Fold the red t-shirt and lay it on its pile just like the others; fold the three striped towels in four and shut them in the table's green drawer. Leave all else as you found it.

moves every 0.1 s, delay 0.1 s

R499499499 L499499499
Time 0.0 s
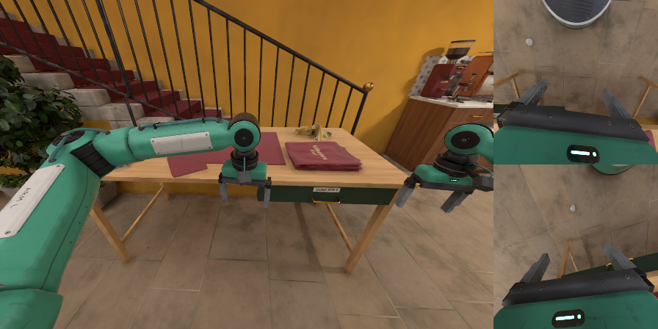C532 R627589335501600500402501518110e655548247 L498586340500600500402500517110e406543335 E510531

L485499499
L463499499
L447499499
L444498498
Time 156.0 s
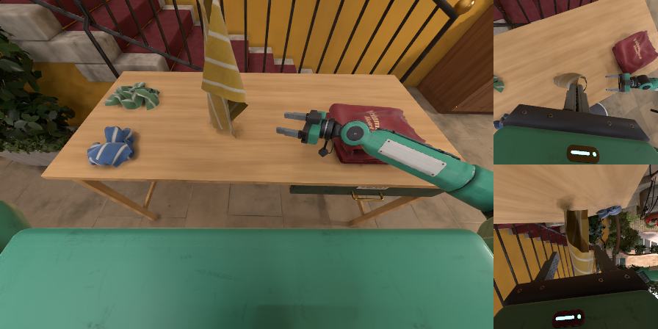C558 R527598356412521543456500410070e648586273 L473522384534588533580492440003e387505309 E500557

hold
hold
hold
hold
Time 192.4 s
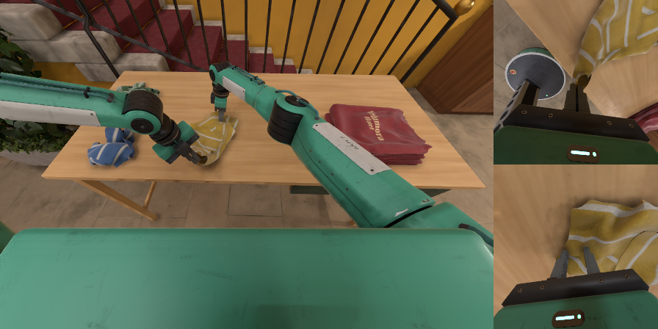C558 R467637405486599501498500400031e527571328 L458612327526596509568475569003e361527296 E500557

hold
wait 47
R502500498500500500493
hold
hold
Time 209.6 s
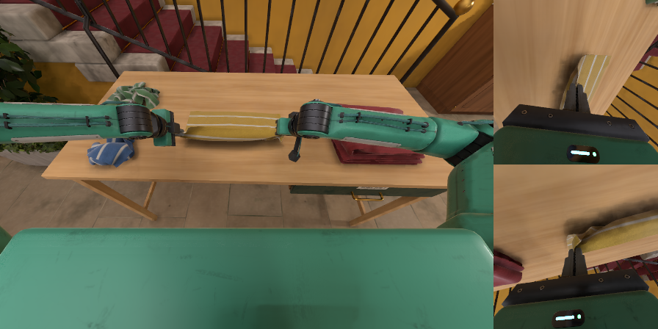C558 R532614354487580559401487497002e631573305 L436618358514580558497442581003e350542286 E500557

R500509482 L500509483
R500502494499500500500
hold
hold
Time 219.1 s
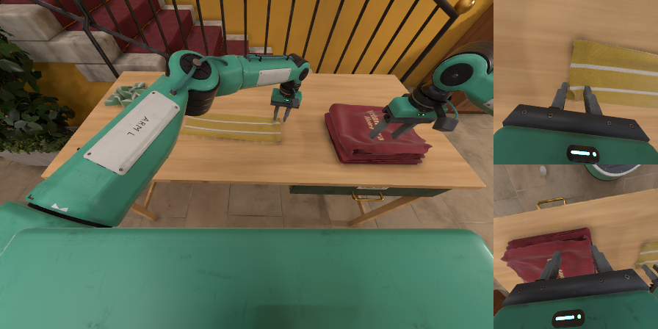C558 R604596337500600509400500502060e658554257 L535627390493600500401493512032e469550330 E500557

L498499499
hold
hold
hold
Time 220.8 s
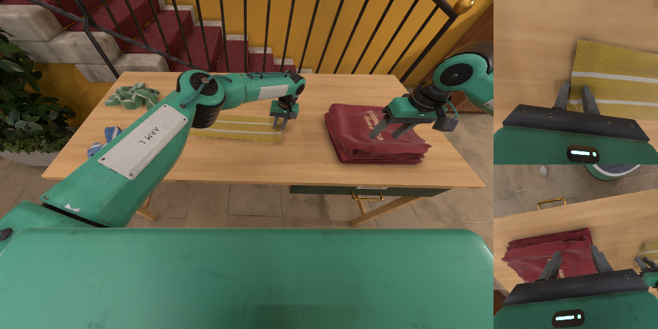C558 R604596337500600509400500502060e658554257 L535639390493600500401493512020e471558330 E500557

L495502499500500500492
L495502499
L495503499500500500495
L495503499
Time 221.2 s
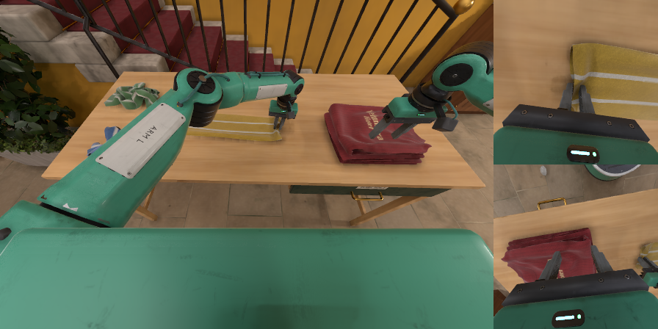C558 R604596337500600509400500502060e658554257 L534639390493600501401493512010e469558331 E500557

L494504499500500500495
L494504499500500500495
L494506499
hold
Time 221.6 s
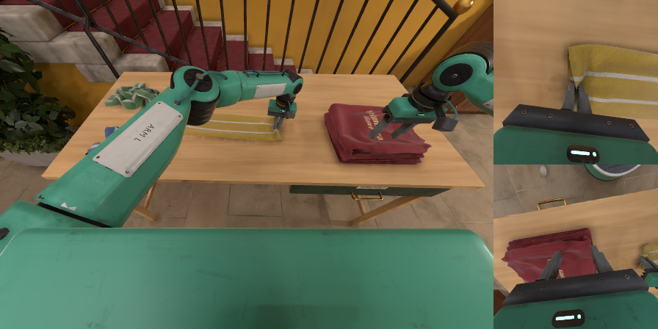C558 R604596337500600509400500502060e658554258 L533638390493600501401493512007e468557331 E500557

L496506499
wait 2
L493493499500499498500
L490481499500499496500e480484507
L488473500500500494500e476479507
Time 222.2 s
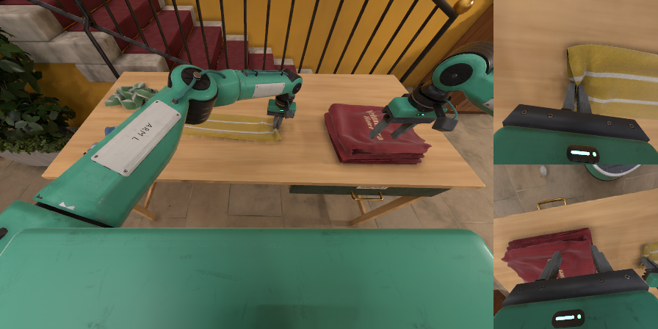C558 R604596337500600509400500502060e658554258 L531637390494600501401494512004e465555332 E500557

R499498498 L490469499499500494500e478479504
L490467499499500494500
L491470499500500495500
L494482499500500497500
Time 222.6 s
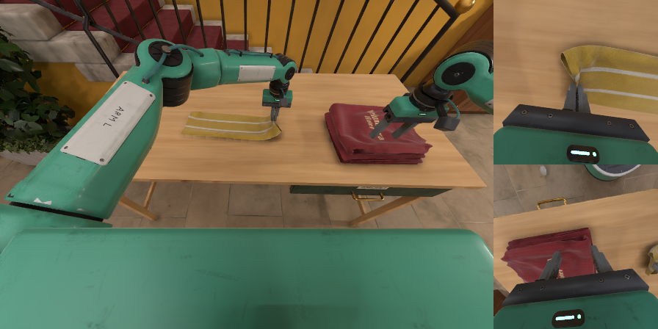C558 R604595337500600509400500502060e658554257 L527624390503600500401503512003e454545334 E500557

hold
hold
hold
hold
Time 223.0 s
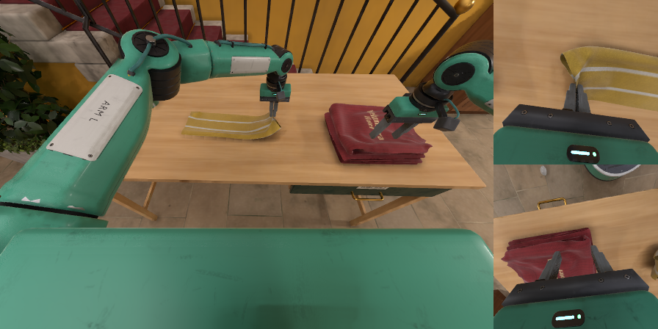C558 R604596337500600509400500502060e658554257 L526620390505600500401505512003e451543335 E500557

hold
L497499499
L497499500
hold
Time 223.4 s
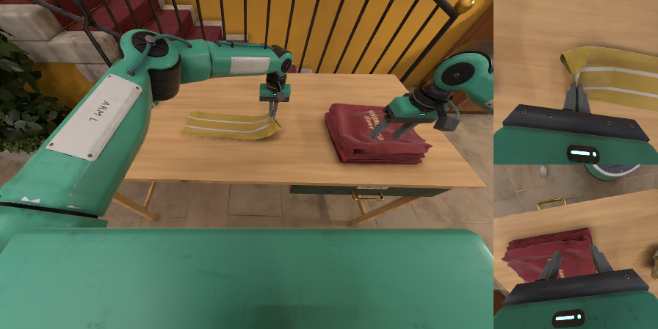C558 R604596337500600509400500502060e658554257 L526620390505600500401505512003e451543335 E500557

hold
hold
L488487500500500497500
L477475501500500493500
L472469502500500491500e460484501
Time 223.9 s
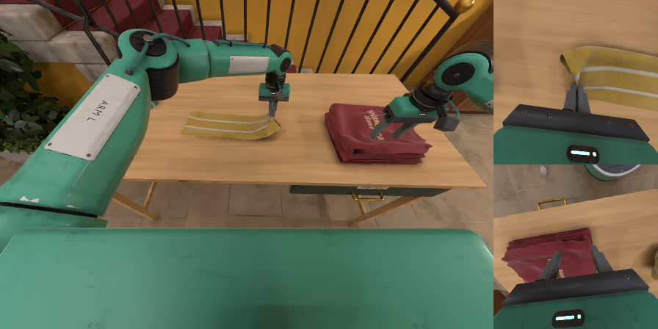C558 R604596337500600509400500502060e658554257 L524618390507600500401506512003e447542335 E500557

L473471502500500492500
L476477501500500493500
L477485501500500493500
L477488502500500494500
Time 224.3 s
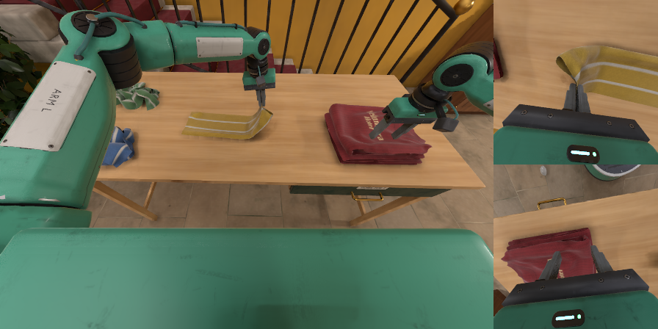C558 R604596337500600509400500502060e658554257 L513607392519598500402518512003e430536335 E500557

L476488502499500494500
L476488501499500494500e475500496
L476488501500500493500e474500495
L475490502500500493500e473503494
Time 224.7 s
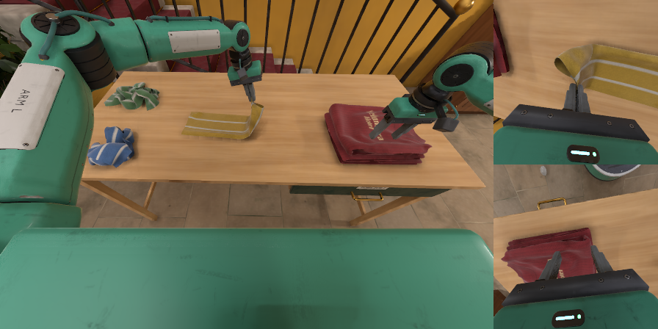C558 R605596337500600509400500502060e658554257 L503602393528596500405527512003e417535333 E500557

L474493502500500493500
L473495502500500492500
L473496502499500492500
L473495502499500492500
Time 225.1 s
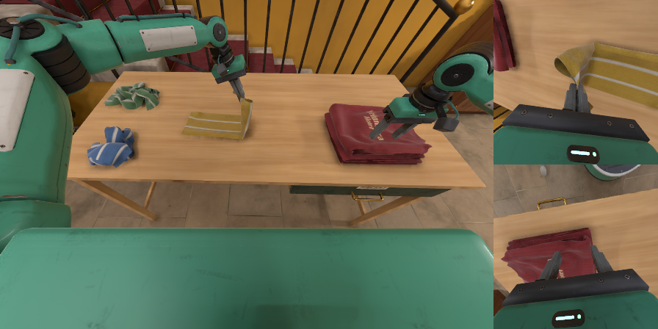C558 R605596337500600509400500502060e658554257 L492599394538592500408538512003e404537330 E500557

L473495502500500492500
L473500502500500492500e477511491
L473504502500500492500
L473506502500500493500
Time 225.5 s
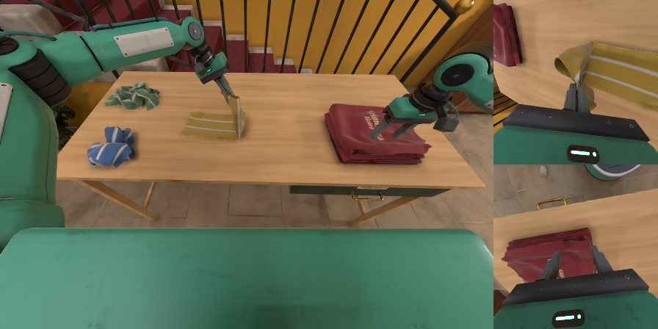C558 R605596337500600509400500502060e658554257 L479599396550587500414550511003e390543325 E500557

L473506502500500492500
L473505502500500492500
L473506502500500492500
L475509502500500493500e488515493
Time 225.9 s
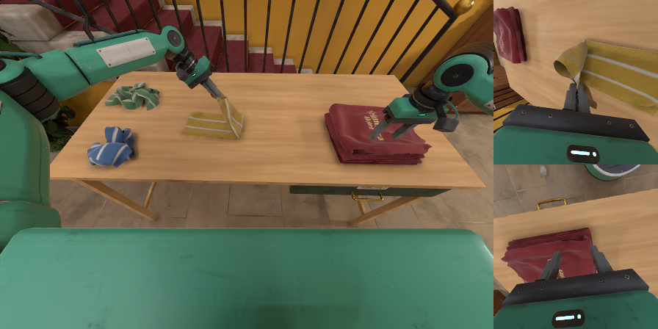C558 R605596337500600509400500502060e659554257 L468602397560580499420559511003e381551320 E500557

L478513502500500494500e491514494
L479514502500500494500e492516494
L479515501500500493500e492517494
L478514501500500494500
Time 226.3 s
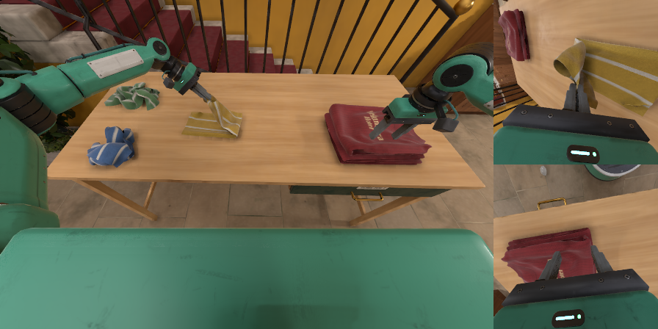C558 R605596337500600509400500502060e659554257 L459607398566575499426566511003e377556318 E500557

L478514502500500494500
L477518502500500494500
L475525502500500495500
L475526502500500495500
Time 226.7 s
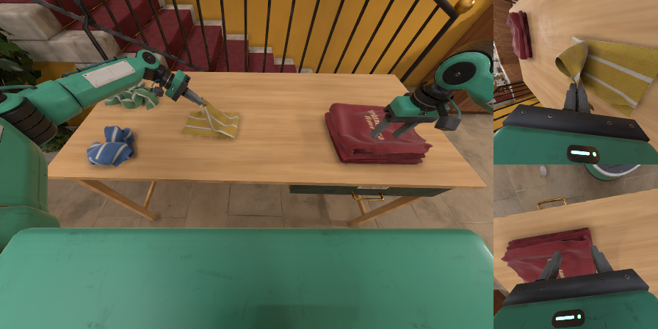C558 R605595337500600509400500502060e659554257 L449613399573569499432572511003e374562315 E500557

L477524502500500496500
L485515501
L495504499501500499500
hold
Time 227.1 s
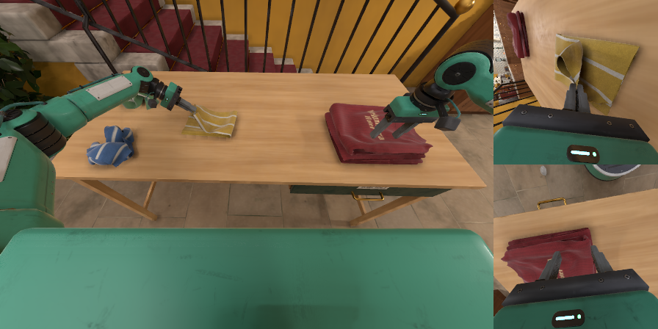C558 R605595337500600509400500502060e659554257 L440624401576564499436576512003e373569313 E500557

hold
hold
hold
L501499500
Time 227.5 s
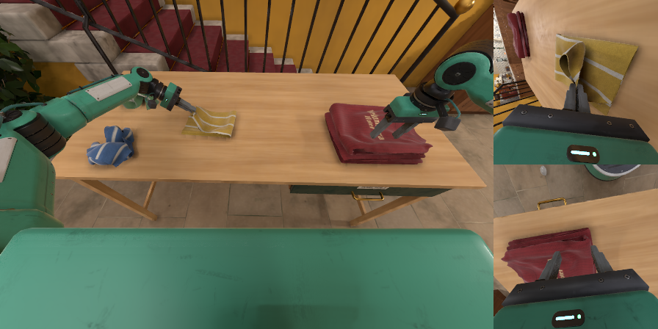C558 R605595337500600509400500502060e659554257 L440623400577564499436576512003e373570313 E500557

hold
hold
hold
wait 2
L494506499
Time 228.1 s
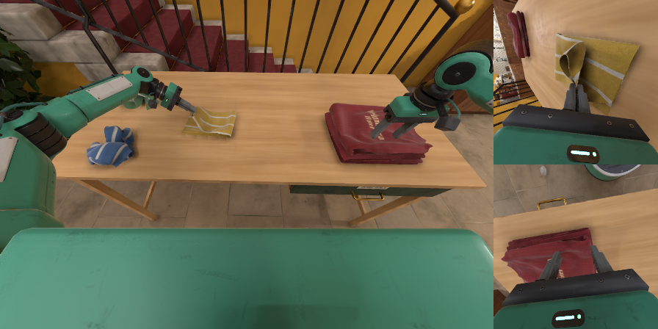C558 R605595337500600509400500502060e659554257 L440624401577564499436576512003e373570313 E500557

L489512500e504505501
L487515500e505505502
L487514500500500500500
L488513500500500501500
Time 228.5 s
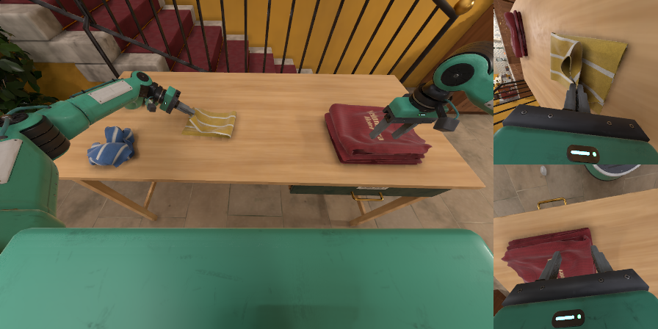C558 R605596337500600509400500502060e659554257 L436630401577564499436576512003e374573313 E500557

L490510501500500502500
L490508501500500502500
L491507500500500502500
L494504499
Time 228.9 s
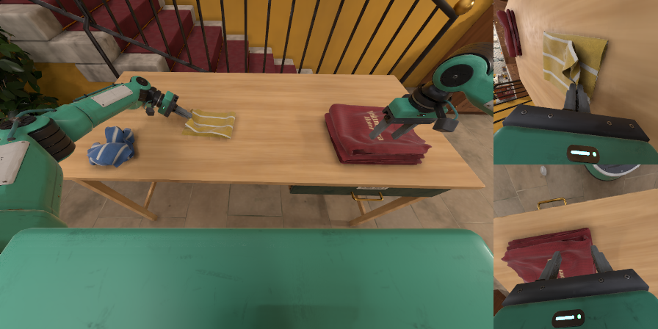C558 R605596337500600509400500502060e659554257 L431635402575566499434575512003e375574313 E500557

hold
hold
hold
R504505489502494499497 L501498499500500500507
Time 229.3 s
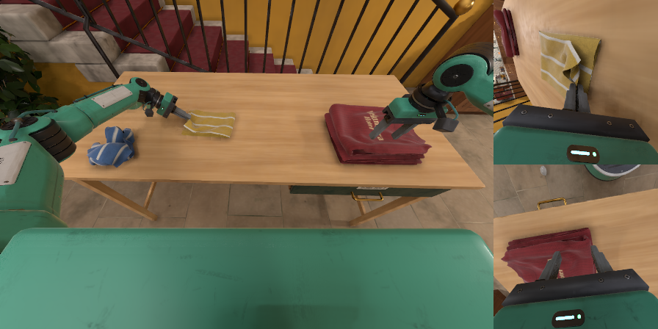C558 R605596337500600509400500502060e659554257 L430635402575567499434574512003e375574313 E500557

R508510480504487498494 L502497499500500500515
R509512475504485498500 L503495498
R509512475504485498496 L502495498500500500508
R509513476503485498500 L502496499
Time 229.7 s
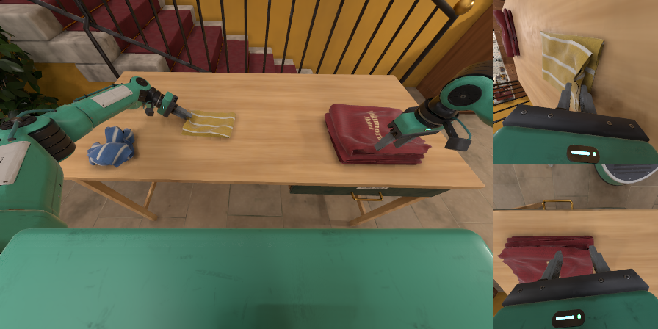C558 R608601329501599514401503484050e660554247 L431634402574567499434574512026e375574313 E500557

R509513477503485498500 L501496499
R508513478504485498500 L496493499
R507513478505486497500 L490489499
R507514479505487496500 L487487499
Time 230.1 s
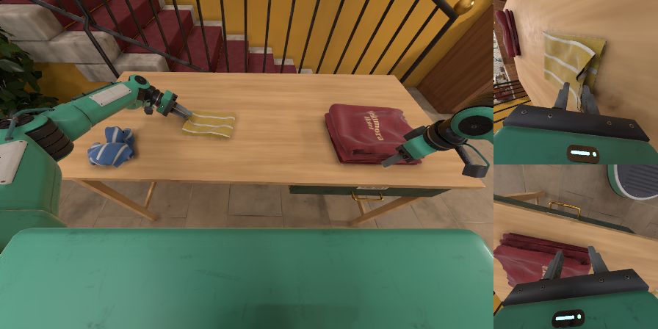C558 R612607319501598520408508462050e661551231 L431632402574567499434574511026e374573313 E500557

R507515479505487496497 L487487499
R507515479505486497500e495494467 L487488499
R507514479505486497500 L488488499500500500503
R507514479506486496500 L488487499
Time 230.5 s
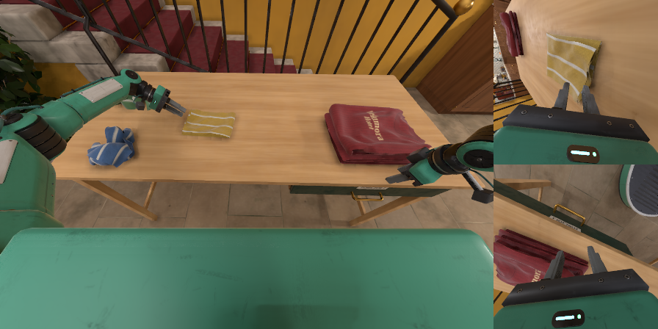C558 R615614311501596527419516444047e659548216 L425627402575567499434574511026e372571312 E500557

R506515480506487496497 L487487498500500501500e497490500
R506516486507488495500 L483484493500499506500
R505517492508490494500 L480480489499498511504
R505517494509490494500 L479478486499497512500
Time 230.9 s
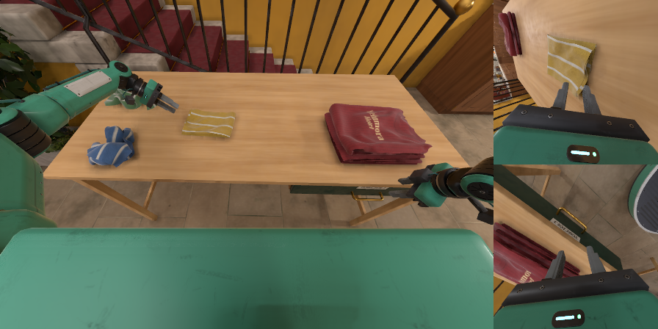C558 R618622304502592538434530432044e654543202 L417619400569573500428568510033e367563309 E500557

R505518494509490494500 L479478486499498513500
R505518494509490494500 L478478486498498513500
R505518495509490494497 L479478486498498513505
R505518494509490495500 L479478486499498513500
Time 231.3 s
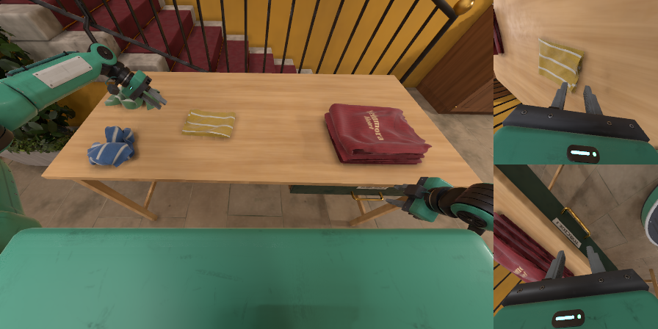C558 R620629302503587550446543428042e653541199 L409611395555583500417555506038e362556304 E500557

R504517494510490495500e496508488 L478478486499498513500e493478491
R504517494510490494500 L478477486498498513500
R504517494509491494500 L477478485498498513500
R504516496508492494500 L472484479499499511500
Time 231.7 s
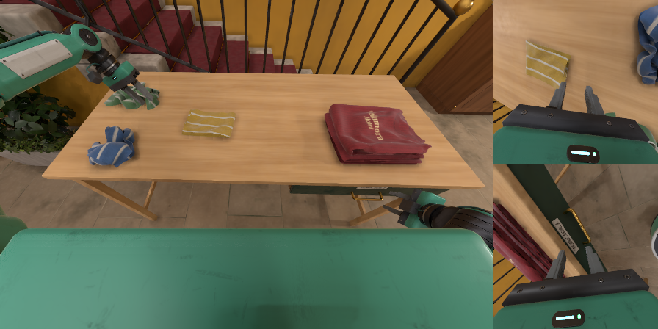C558 R622638300501577563463559428041e650545192 L398600388536593500407536502038e357545298 E500557

R503515498507493493497 L466490473500500510503
R502514498506494493500 L463493470500500509500
R503514498506494493500 L463493470500500509500
R503515498507494493500 L464493470500500509500e485494471
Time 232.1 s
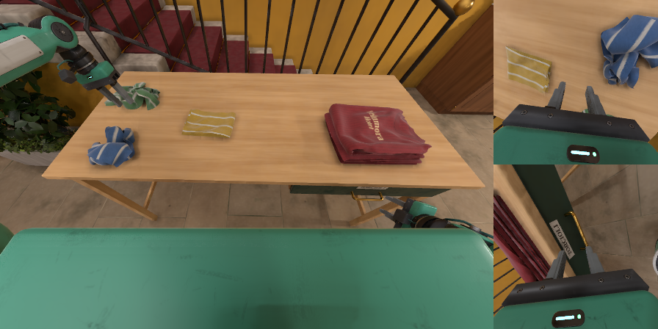C558 R623644300502571570475569432041e649552189 L385597378524597501403524501041e351544289 E500557

R503515498507494494496 L464492470500500509500e486496471
R503514498506494494500 L464492470499500509500e488500474
R504514498506494493500e495516495 L465493472499500509500
R506512497504496493500e509494514 L472495478500500507500
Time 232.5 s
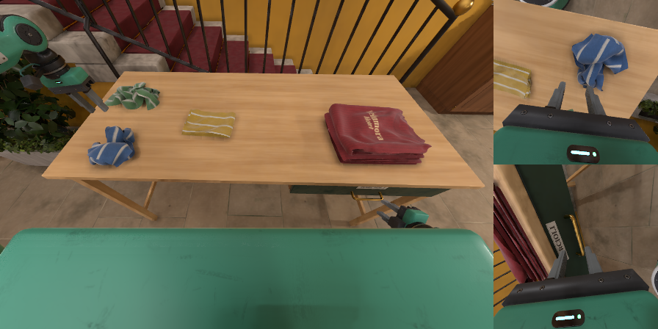C558 R625650300503563577489577437037e645564183 L369594365510599500401510501041e344543276 E500557

R503509498503497496500e521477533 L480496484500500505500
R501506500503496497500e522474537 L484496487500500504500
R501505500503496497500e517481534 L485496487500500504500
R500503500503498498500e511490525 L488496488500500504500
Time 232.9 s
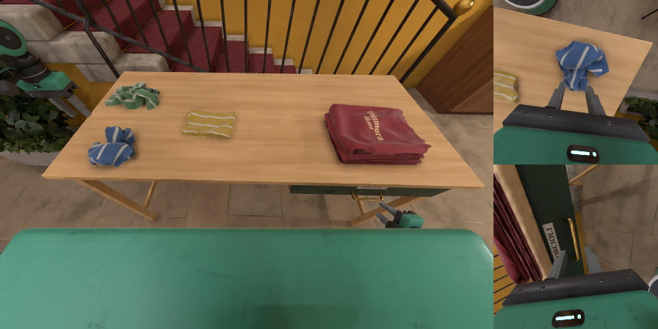C558 R626654299502559581498581441037e651558192 L360593358502600501400502501041e341544267 E500557

R499501499
L499499498
hold
hold
hold
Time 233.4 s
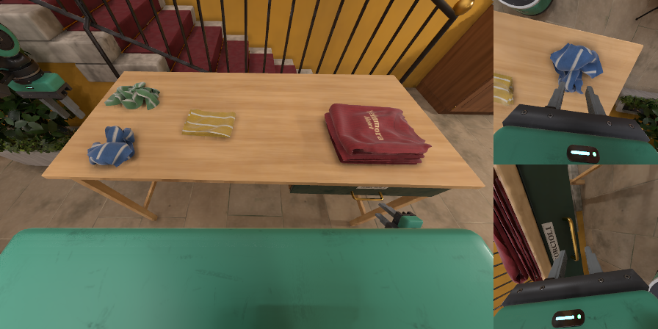C558 R625655299502557582499582443037e654555198 L357592356500600501400500501041e340544265 E500557

R500500500
R500500501
hold
hold
hold
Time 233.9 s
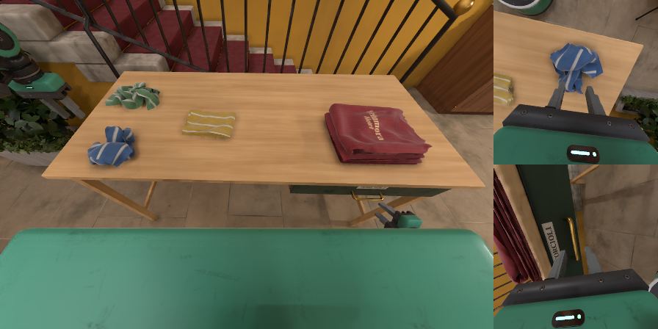C558 R625655300502557582499582443037e654555199 L357592356500600500400500501041e340544265 E500557

R500503507500499500496e505501514
R500507514500499500493e511500532
R501509518500500500500e512500539
R501509517e510501539
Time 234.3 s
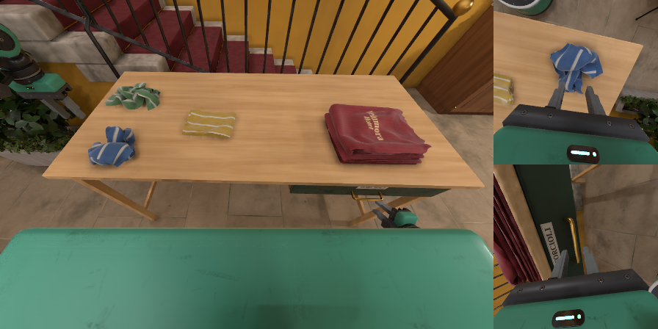C558 R625658305501557582499582443030e657555210 L357592356500600500400500501041e340545265 E500557

R501509515e508501537
R500509513e507500535
R500509513e505502534
R500508513e504503531
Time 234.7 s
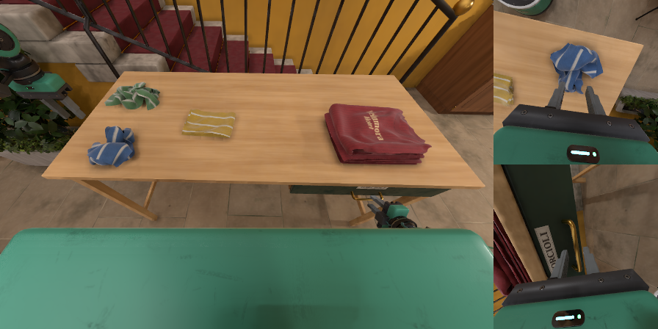C558 R625662311501557582499582443030e660555221 L357592356500600501400500501041e340545265 E500557

R500505508 L500499499
R500501502
hold
R500499499500500500490
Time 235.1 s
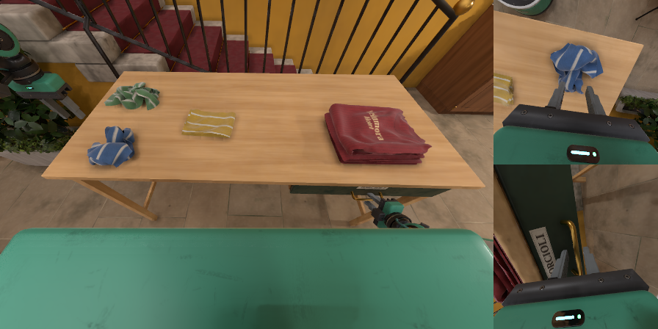C558 R625664314501557582499582443030e661556229 L357592356500600500400500501041e340545264 E500557

hold
hold
hold
R500499499501500500490
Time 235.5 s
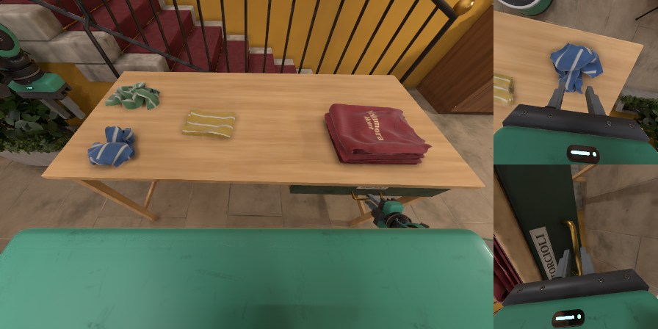C558 R625664314501558582499582442020e661556229 L357592356500600500400500501041e340545264 E500557

hold
R500497501501500499495
R500497501500500499495
R500497501500500499495
